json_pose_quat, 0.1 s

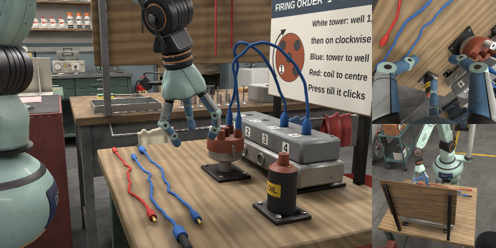R 368 -156 149, 25 13 -96, 94 20 27, 68, tips 0 -42 147, 36 21 147, -36 21 147. Base. Camera 102 -856 326, 33 92 -21, 94 -34 -1
{"arm": {"position": [0.368, -0.156, 0.149], "rotation": [0.056, 0.619, 0.773, 0.128], "gripper": 0.068, "thumb": [0.000, -0.042, 0.147], "index": [0.036, 0.021, 0.147], "middle": [-0.036, 0.021, 0.147]}, "base": [0.000, 0.000, 0.000]}

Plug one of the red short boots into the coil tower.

{"arm": {"position": [0.319, -0.185, 0.130], "rotation": [0.025, 0.664, 0.744, 0.069], "middle": [-0.037, 0.021, 0.146]}}
